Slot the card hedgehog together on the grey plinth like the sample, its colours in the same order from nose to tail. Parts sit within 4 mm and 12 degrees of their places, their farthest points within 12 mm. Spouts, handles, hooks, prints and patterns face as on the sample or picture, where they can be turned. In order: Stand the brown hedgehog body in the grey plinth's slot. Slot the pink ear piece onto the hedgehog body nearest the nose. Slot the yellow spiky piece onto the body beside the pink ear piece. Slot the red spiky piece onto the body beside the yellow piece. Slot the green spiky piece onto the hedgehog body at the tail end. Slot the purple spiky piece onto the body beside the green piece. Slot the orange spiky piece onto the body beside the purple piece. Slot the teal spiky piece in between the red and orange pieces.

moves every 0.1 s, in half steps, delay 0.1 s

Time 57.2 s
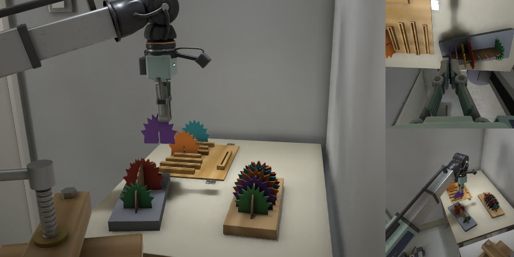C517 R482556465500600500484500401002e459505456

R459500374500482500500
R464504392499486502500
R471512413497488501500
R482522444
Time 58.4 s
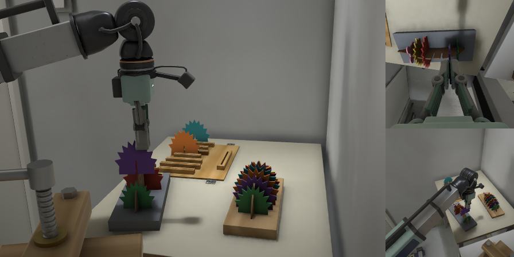C517 R474561437500600500497500400002e450510432

R500504500
R500508500502500501500
R500520500
R500532500
R500546500
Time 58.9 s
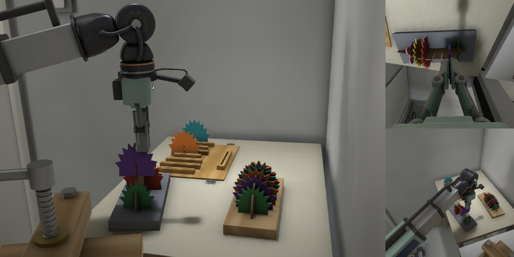C517 R474563438500600501497501400002e450511432

R500556500
R502562501
R500562500
R500552500
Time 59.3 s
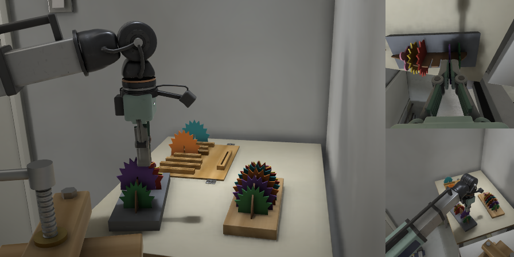C517 R474571438499600501497501400002e450517432

R500542500
R500534500
R500528500
R500524500
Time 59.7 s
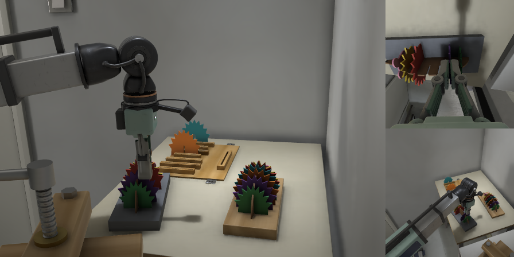C517 R474577438499600501497501400002e450523432

R500520500
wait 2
R500514500
R500506500
R500500500
R500496500
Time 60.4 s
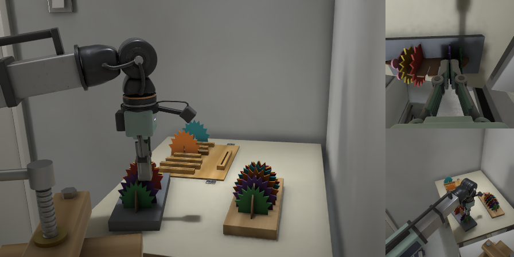C517 R474578438500600501497501400002e450524432

hold
hold
hold
hold
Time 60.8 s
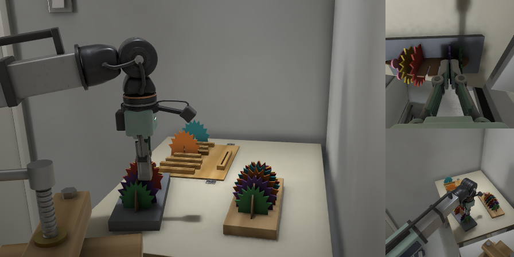C517 R474577438500600501497501400002e450524432

hold
R500500500
R500502500500500500510
R500502500500500500503
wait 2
